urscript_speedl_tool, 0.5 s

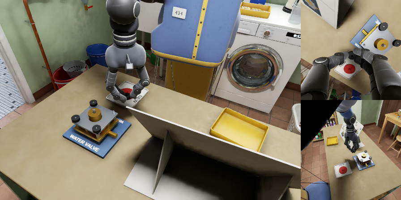R -60 417 503, 0 100 0, -99 0 -15, 13, tips 0 -18 176, 15 15 177, -15 20 179. Camera 552, 2 66 75, 100 -3 0

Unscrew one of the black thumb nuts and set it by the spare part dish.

speedl(in_tool([-0.041, -0.094, 0.050, 0.01, 0.00, 1.55]), a=5)
rq_move(255)
set_thumb([0.000, 0.000, 0.000])
set_index([0.000, 0.000, 0.000])
set_middle([0.000, -0.002, -0.002])
